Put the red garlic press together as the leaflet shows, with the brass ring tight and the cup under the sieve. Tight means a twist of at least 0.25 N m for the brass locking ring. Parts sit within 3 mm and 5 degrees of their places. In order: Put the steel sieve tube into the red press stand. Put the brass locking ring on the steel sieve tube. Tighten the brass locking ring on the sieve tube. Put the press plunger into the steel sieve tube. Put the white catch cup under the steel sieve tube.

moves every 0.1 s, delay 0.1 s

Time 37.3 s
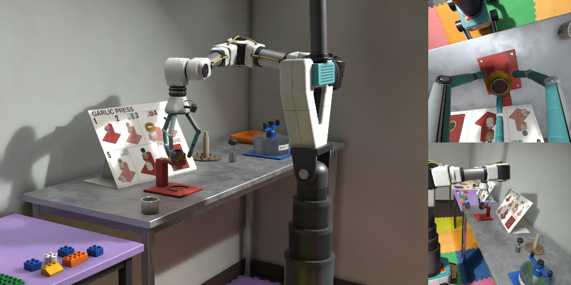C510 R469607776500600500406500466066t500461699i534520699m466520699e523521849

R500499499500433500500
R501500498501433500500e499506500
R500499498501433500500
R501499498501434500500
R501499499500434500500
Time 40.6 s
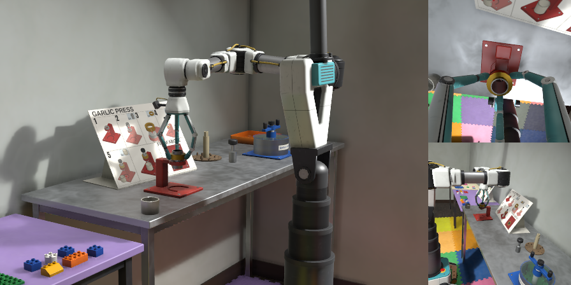C510 R469607776500600500587500549051t500468698i528516699m473516699e522529850

R501499499501567500500
R501499499500567500500e501494500
R501499499500567500500
R500499499500567500500
R501499499500567500500
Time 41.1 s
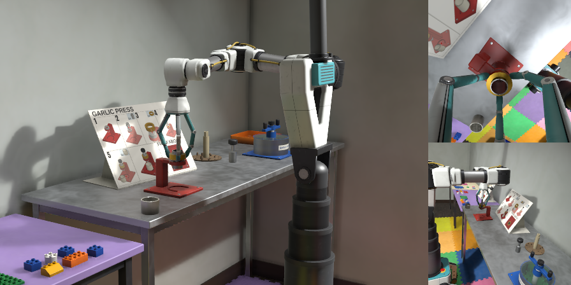C510 R469607776500600500588499452051t500468698i527516699m472516699e522527850

R501499499500568500500e500495499
R501499499501568500500
R501499499501567500500
R501499499500567500500i482488495m520488494e500496499
R501499499500567500500
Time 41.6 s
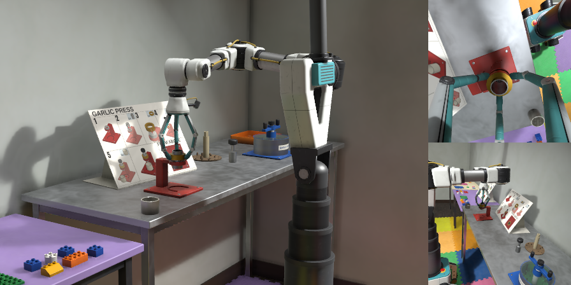C510 R469607776500600500504500400051t500468698i527516699m472516699e523525850

R501499499500567500500
R501499498500567500500e501493500
R501499498500567500500
R501499498500567500500
R501499498500567500500e500493498
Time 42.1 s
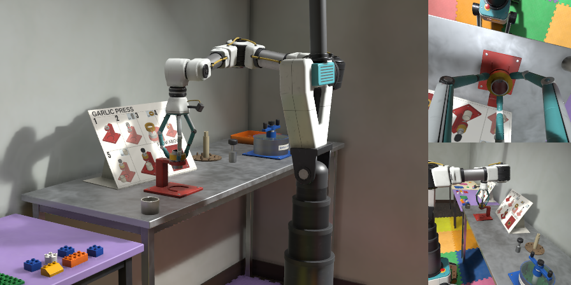C510 R469607776500600500417500444051t500468698i528516699m472517699e523522850

R501499498500567500500
R501498498500568500500
R501499498500568500500i481488494m519486494e501495500
R501499498500567500500
R501499498500567500500e501491499
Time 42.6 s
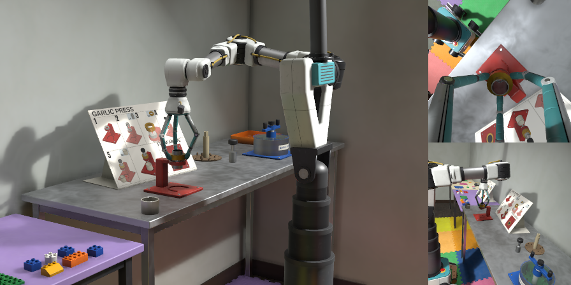C510 R469607776500600500409500541051t500468698i528516699m472517699e523519849

R501499498500567500500
R500498499500567500500
R500498498500563500500
R500498498500545500500e500494498
hold
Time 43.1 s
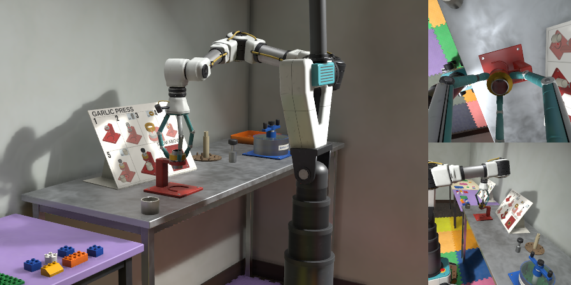C510 R469607776500600500486500599051t500468698i528516699m473516699e523516848

hold
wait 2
Rt500507499i490494498m509493498
Rt500501500i500500501m501500500
R501498499500497500500t500499500i501500500m499500500
R501499499500491500500t500498500i501500500m499500500
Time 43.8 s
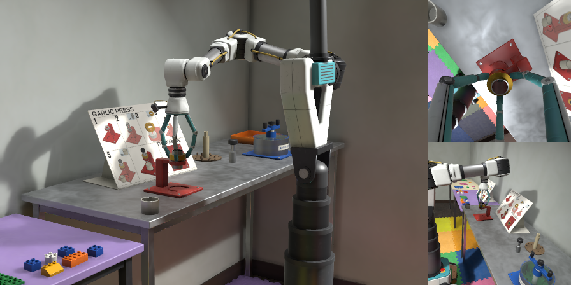C510 R469607776500600500506500600053t500468699i529517700m472517700e523515847

R501499499500473500500t500498500i501500500m499500500
R500500499500454500500t500498500i502501500m498501500
R500500499500439500500t500496500i504502499m495503499e500509503
R500500499500434500500i504502500m496502500
R500499499500433500500t500497501
